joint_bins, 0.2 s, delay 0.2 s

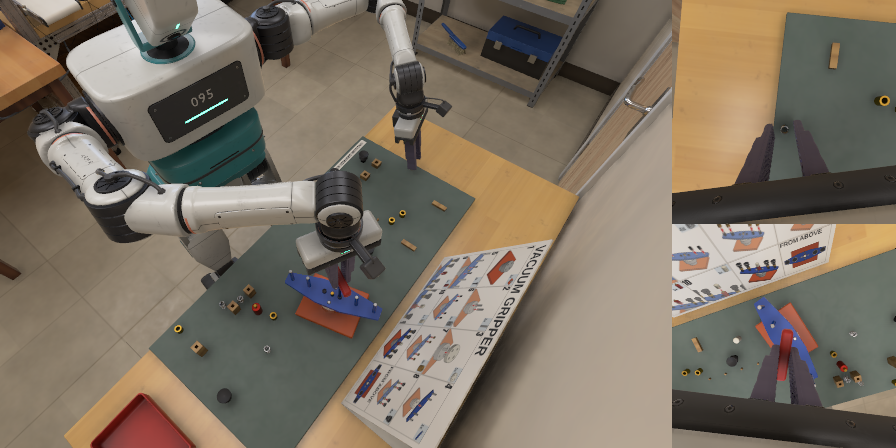R joints 105 0 -97 50 -74 95 66, 558 -8 190, 0 -1 -100, -29 -96 1, 15. L joints 95 87 -102 121 -105 77 -118, 392 419 49, 19 9 -98, 42 -91 0, 30. Torso joints 335. Base. Camera 774 -196 863, -39 33 -86, 67 74 -2

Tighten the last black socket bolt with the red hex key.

126 128 132 129 123 130 46 0 128 128 128 128 128 128 128 59 128 128 128 128
